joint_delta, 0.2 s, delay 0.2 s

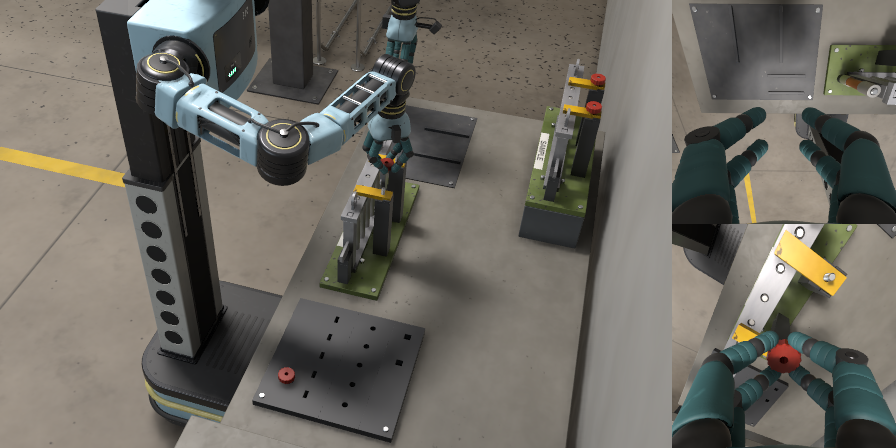R joints 79 20 -81 91 -100 96 -142, 463 -26 233, -1 -1 -100, 84 54 -2, 8, tips 19 -12 130, 19 11 130, -19 12 130, -19 -10 130. L joints 77 79 -75 120 -91 93 -48, 400 322 263, 0 0 -100, 0 -100 0, 33, tips 19 24 131, 19 -25 131, -19 -24 131, -19 24 131. Torso joints 809. Base. Camera 779 -1359 1319, -23 70 -68, 95 31 0

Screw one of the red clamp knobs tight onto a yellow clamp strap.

R509343469352486469333492t500505499i501495499m501492498r501505499 L500500500500501500501499t500500500i500500500m500500499r500499499 B500500500
